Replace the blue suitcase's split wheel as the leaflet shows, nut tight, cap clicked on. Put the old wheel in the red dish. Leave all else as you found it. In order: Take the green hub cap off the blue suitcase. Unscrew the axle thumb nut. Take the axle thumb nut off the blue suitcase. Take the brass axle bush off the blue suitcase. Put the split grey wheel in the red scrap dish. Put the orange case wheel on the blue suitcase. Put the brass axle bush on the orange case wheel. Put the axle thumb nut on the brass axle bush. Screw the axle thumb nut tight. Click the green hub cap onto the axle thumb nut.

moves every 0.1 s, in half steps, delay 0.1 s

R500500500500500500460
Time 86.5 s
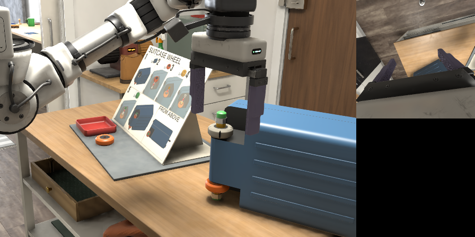C519 R520556405500600500438500578110e488521486

R501502513500496500460
R501504530500492500460
R504508555500484500460
R507512579500476500460
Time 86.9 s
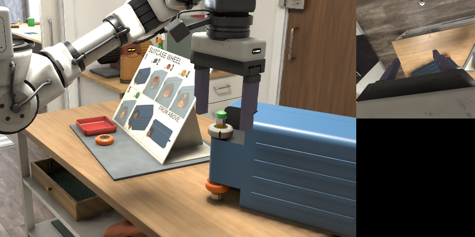C519 R521557411500600500433500574071e484522491

R508514595500472500469
R509514600500470500500
R508514602500470500500
R507514601500470500500
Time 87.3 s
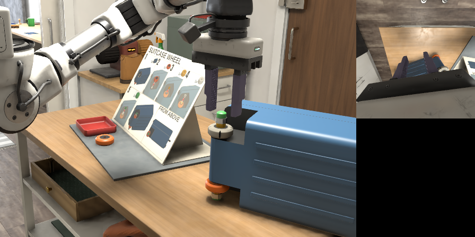C519 R523560433500600500418500557040e473526505

R508514602500470500500
R508514602502470501500
R508514602502470501500
R508514602500470500500
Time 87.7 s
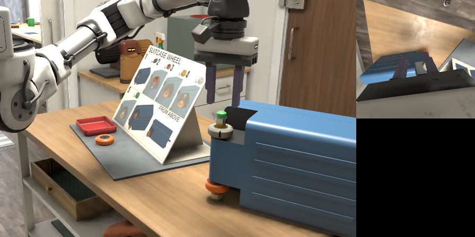C519 R525563455500600500407500537040e461529514

R508514599500472500500
R508514595500472500500
R507512579500476500500
R505508557502484501500
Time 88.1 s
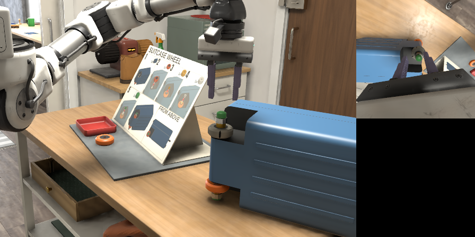C519 R527566475500600499402500517040e452533519

R502504533503490499500
hold
hold
hold
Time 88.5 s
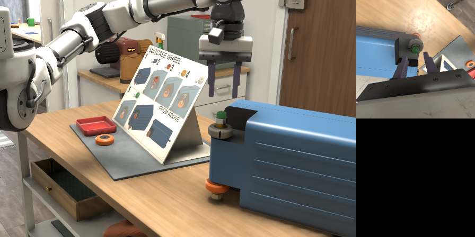C519 R528566479500600500401500513040e450533520

R500502500
R501516498e494490498
R499530497e487482498
R499536497e490492500
R499538497
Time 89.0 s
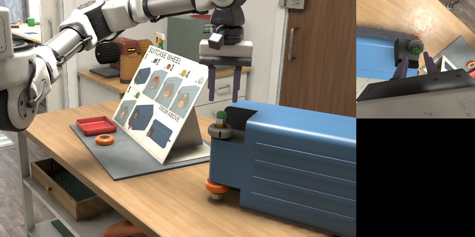C519 R528571479500600500401500513040e448531520

R499534497
R500526500
R500516500
hold
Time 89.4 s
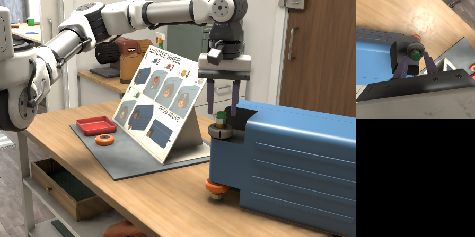C519 R528577479500600500401500513040e448534521

hold
hold
R500500500500500500460
hold
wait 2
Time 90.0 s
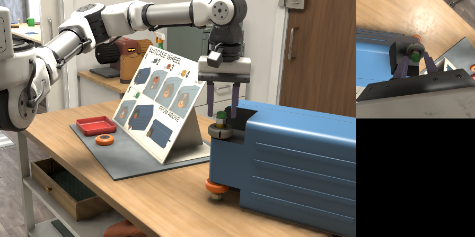C519 R527578479500600500401500513026e448534521

hold
hold
R502492501
R502478501
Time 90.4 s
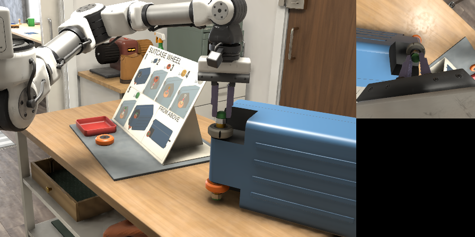C519 R527578479500600500401500513020e448534521

R510470500500502500500
R522478496500506500500
R544488491500514500500
R568496488500526500500
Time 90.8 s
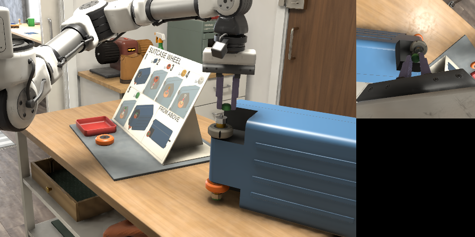C519 R533572478500600500402500518020e453532518

R588500484500532500500
R599500482501534498500
R596502483501536498500
R589502483501534498500
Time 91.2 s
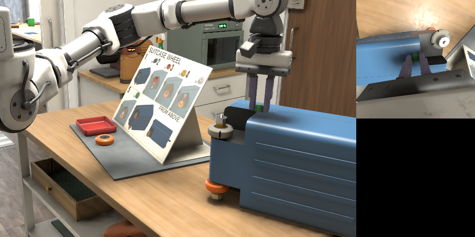C519 R553572474499600500410499543020e472533509

R571502488501528498500
R543504493499520497500
R526506498499510497500
R518508498
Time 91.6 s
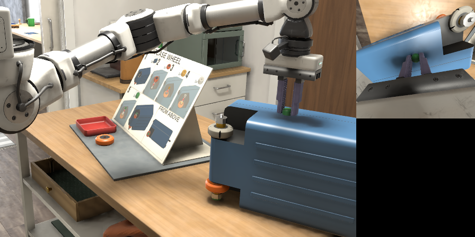C519 R564573472500600499417500556020e480535502

R515512496
R509516497
R504514501
hold
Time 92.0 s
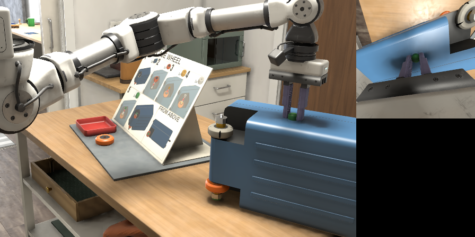C519 R566576471500600499417501556020e482536501

hold
R500500500
hold
hold
hold
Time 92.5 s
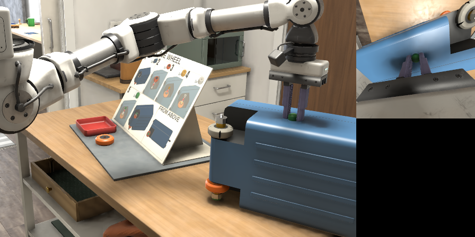C519 R566576471500600500417501556020e482536501

R500500500500500500515
hold
hold
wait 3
R500496500
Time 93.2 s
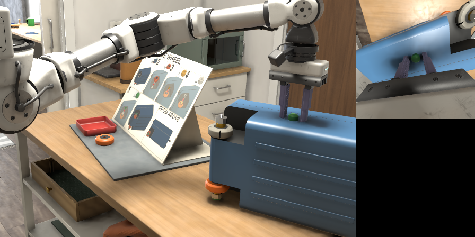C519 R566576471500600499417501556035e482536501

R497484501
R489474502500504500500
R472478505500510500500
R450486510500518500500
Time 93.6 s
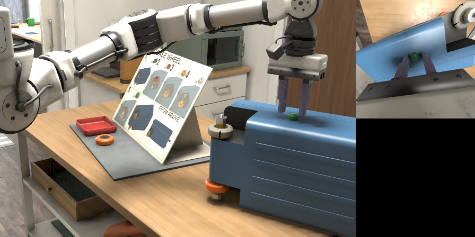C519 R563572472500600500419501559035e480534502

R422492515500528500500
R403496519500534500500
R396500519499536502500
R400500517499536502500e410490543
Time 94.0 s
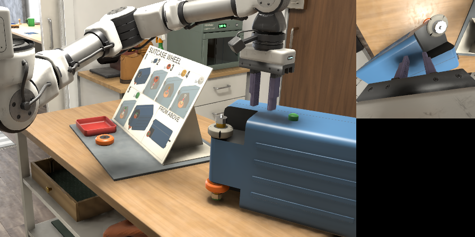C519 R544571476501600500435501576035e464535514

R414504517499534502500e418482532
R432512512499528502500
R455532506499516502500
R475544505
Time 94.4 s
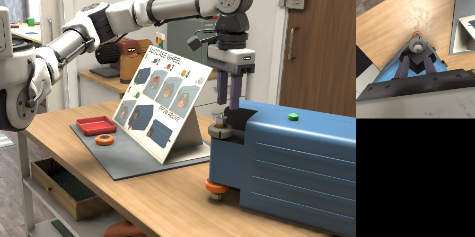C519 R529574478500600499452501588035e450534520

R491542503
R497532501
hold
R501504498
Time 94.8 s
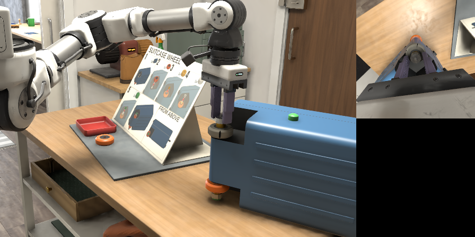C519 R527581479500600499452501588035e449538522

hold
hold
R500500500500500500465
hold
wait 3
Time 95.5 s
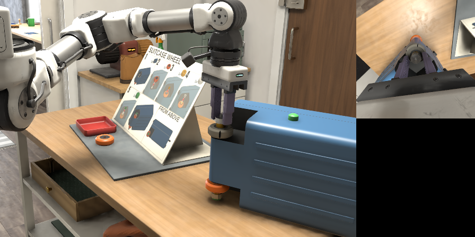C519 R527581479500600499452501588029e449538522

hold
R500500500500484500500
R500500500500442500500
R500500500500406500500
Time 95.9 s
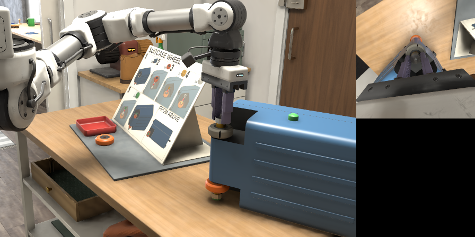C519 R527581479500600499443500582026e448536521

R500500500500392500500
R500498500500390500500
R500498500499390502500
R500498500499390502500e496476492
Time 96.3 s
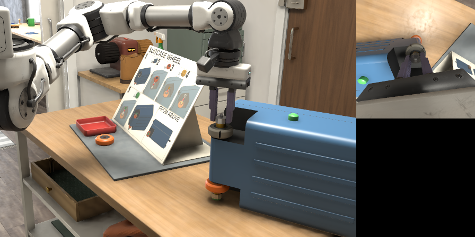C519 R527581479500600500401500516025e446529520

R500498500500390500500e501490496
R500498500500392500500e502504501
R500498500499392502500e502504501
R500498500499392502500e502494497
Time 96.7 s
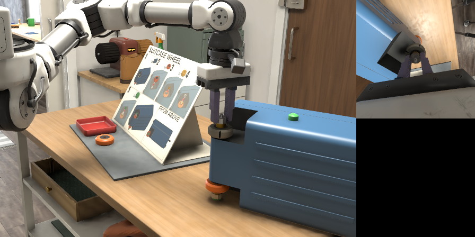C519 R527581479500600500421500438025e446529520

R500498500499392502500e503502499
R500498500499390502500
R500498500499390502500e502504501
R500498500499392502500e502504501
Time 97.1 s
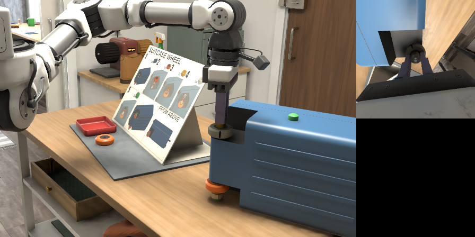C519 R527581479500600500492500400025e446528519

R500498500499392502500e502502501
R500498500499390502500e502502501
R500498500499390502500e498496499
R500498500500392500500e500502500
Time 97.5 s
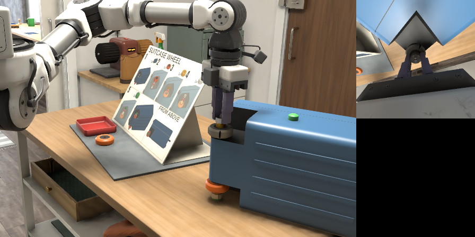C519 R527581479500600500568500426025e446528519

R501498498500392500500
R501498498499392502500e502504501
R501498498500392500500e502502501
R501498498500392500500
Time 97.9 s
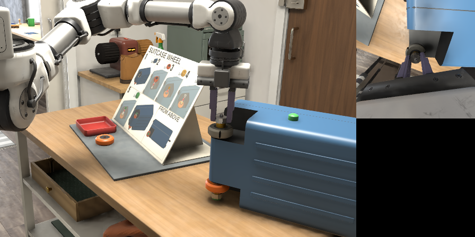C519 R527581479500600500600500499025e446528519

R501498498499390502500e495472489
R501498498499408502500e500500500
R501498498500450500500
hold
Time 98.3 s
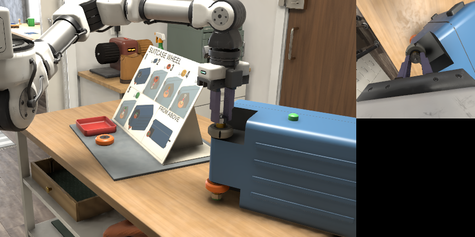C519 R527581479500600500576500565025e446526519

hold
R501498498500500500510
R501498498500500500509
hold
hold
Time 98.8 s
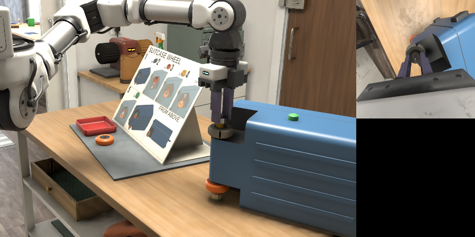C519 R527581479500600500574500567026e446526519

R500500500500504500500
R500502500500538500500e506520506
R500500500500582500500
R500500500500604500500
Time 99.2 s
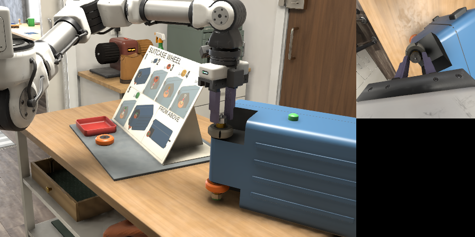C519 R527580479500600500586500550034e447529520

R500500500500608500500
R499502502500608500500
R500500500500608500500e509538508
R500500500501608498500
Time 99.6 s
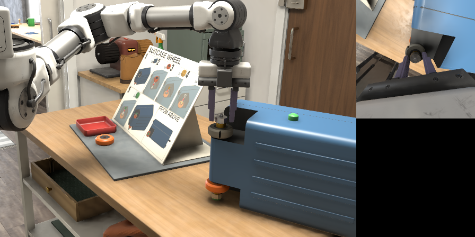C519 R527580479500600499596500472034e449537521

R500500500501608498500e502508501
R500500500500608500500e498494499
R500500500500608500500
R500502500500608500500e497496501
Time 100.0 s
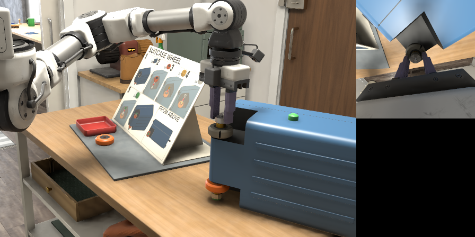C519 R527580479500600500545500411034e449539522

R500502500500608500500
R498498499500608500500e502506501
R500500500498608499500e498494499
R502500501499608497500
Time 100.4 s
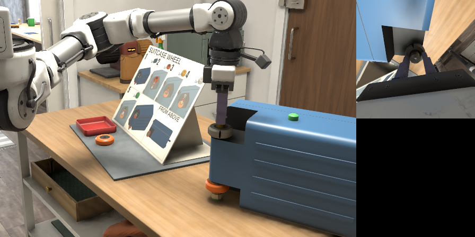C519 R527580479500600500465499406034e449538522

R500500500501608498500e500500500
R498500499500608500500e498494499
R500500500500608500500
R500500500500608500500e502506501
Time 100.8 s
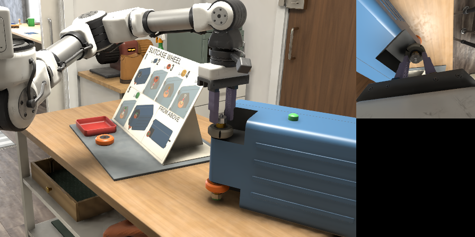C519 R527580479500600500408500461034e449539522

R500500500500608500500e498492499
R500500500501608498500
R500500500501608498500e498496499
R500500500500608500500e498494499
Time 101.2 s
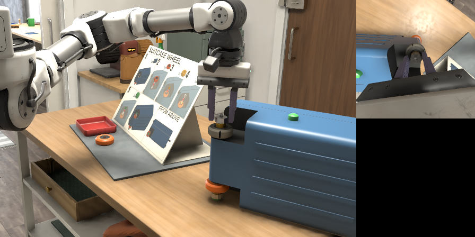C519 R527581479500600500409500541034e449538522

R500498500500608500500
R500500500500608500500e500500500
R500502500500608500500e496492499
R500500500500608500500
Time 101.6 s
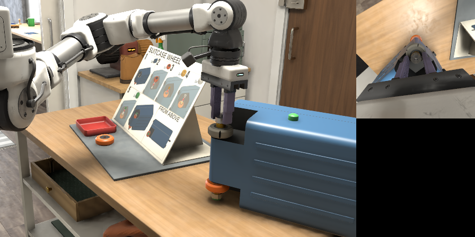C519 R527580479500600500467500595034e449538522

R500500500500604500500
R502500501501570498500
R500500500500528500500
R498500499500506500500
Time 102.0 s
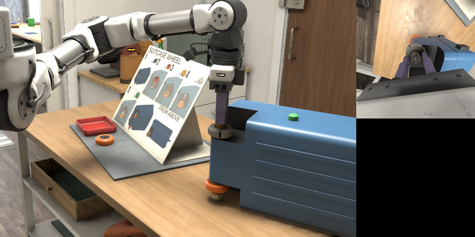C519 R528580479500600500528500596034e450541522

R500500500
R500500500500500500466
hold
R500500500
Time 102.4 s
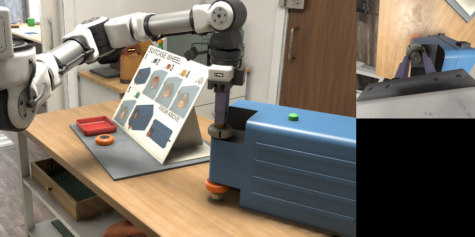C519 R527580479500600500530500596034e450542522

hold
hold
hold
R500500500500496500500
R500500500500462500500
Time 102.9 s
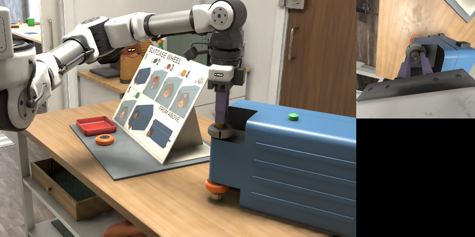C519 R527580479500600500529500596025e450541522

R500500500500420500500
R500500500500398500500
R498500499499394502500
R498500499499392502500
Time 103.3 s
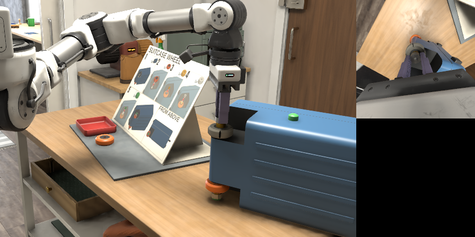C519 R527580479500600500470500595025e448536521

R500500500499392502500e491464492
R500500500500392500500
R501500498500392500500
R501500498500392500500e495486497
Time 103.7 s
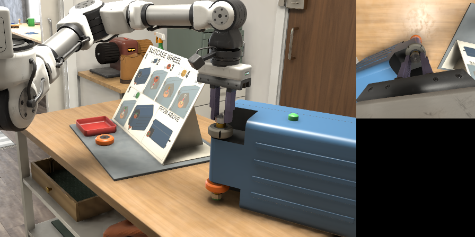C519 R527580479500600500410500543025e447529519

R501500498500392500500e498496499
R501500498499392502500e497498501
R501500498499392502500e499502502
R501500498500392500500
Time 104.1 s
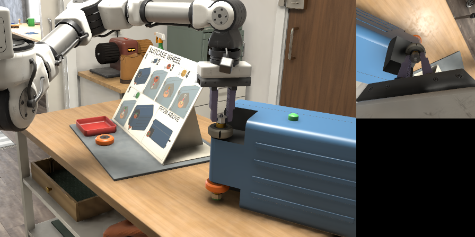C519 R527580479500600500407500464025e446528519

R501500498500392500500e501506503
R501500498500392500500
R501500498499392502500e502506501
R501500498499392502500e502506501
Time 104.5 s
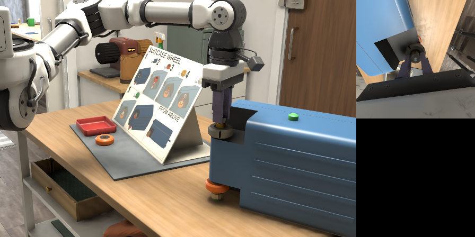C519 R527580479500600500463500407025e446528519

R501500498500392500500e500500500
R501500498500392500500e499502502
R501498498500392500500
R501498498500392500500e499504502
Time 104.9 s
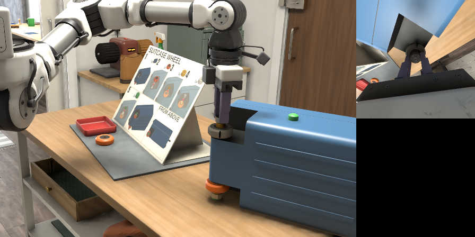C519 R527580479500600500542500409025e446527519

R500498500500392500500
R500498500500392500500e501506503
R500498500500392500500e501504503
R500498500499392502500e503508502
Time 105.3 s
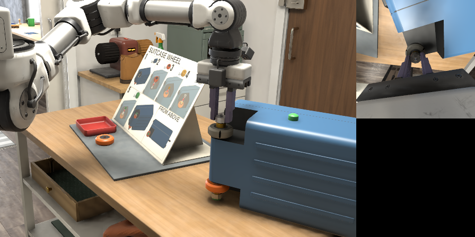C519 R527580479500600500595500469025e446528519

R500498500499392502500e500502500
R500498500500392500500
R500498500500394500500
R500498500500428500500
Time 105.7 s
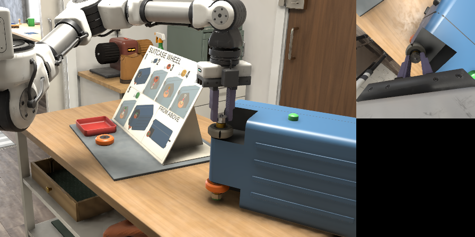C519 R527580479500600500588500548025e445524518

R500498500500472500500
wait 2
R500498500500500500510
R500498500500500500509
hold
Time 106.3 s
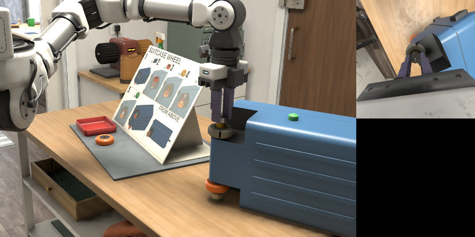C519 R527580479500600500575500566025e445523517

hold
hold
hold
R500502500500518500500
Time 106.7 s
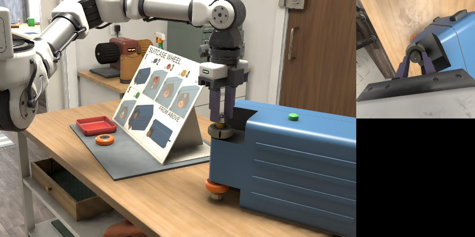C519 R527580479500600500575500566034e445523517

R500502500500558500500e508528510
R500500500500592500500
R500500500500606500500
R500500500500608500500
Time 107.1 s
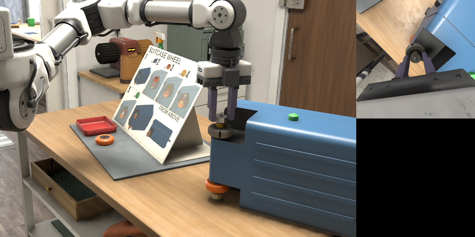C519 R527580479500600499599500512034e447529520

R500500500501608498500
R500502500501608498500
R500500500500608500500e512538508
R500500500500608500500
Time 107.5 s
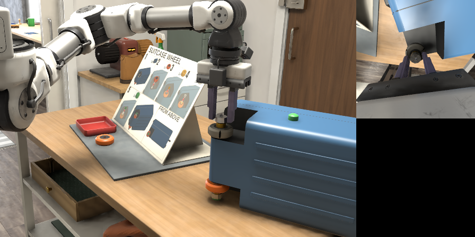C519 R527580479500600500577500436034e449537521

R500500500501608498500e502504501
R500500500501606498500
R500500500500606500500e500500500
R500502500500608500500e497490498
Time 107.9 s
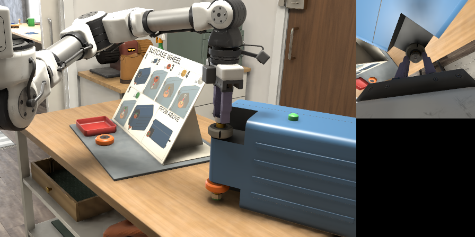C519 R527580479500600500506500400034e449538522

R500500500500608500500
R498500499500608500500e503512502
R500500500498608499500e498496499
R502500501498608499500
